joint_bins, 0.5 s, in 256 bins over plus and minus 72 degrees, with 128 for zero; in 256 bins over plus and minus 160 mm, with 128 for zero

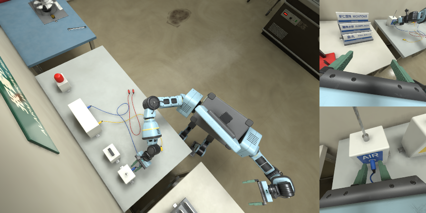R joints -30 141 59 96 -122 58 84, 709 -268 887, 72 -16 -67, -21 -98 0, 32. L joints 39 70 50 124 114 -87 172, 399 383 1055, 60 -60 -53, -70 -71 0, 110. Torso joints 269. Base. Camera 810 -189 2186, -41 -16 -90, -61 78 13

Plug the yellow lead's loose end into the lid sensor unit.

147 113 135 149 155 134 99 73 128 128 128 128 128 128 128 255 129 128 128 128
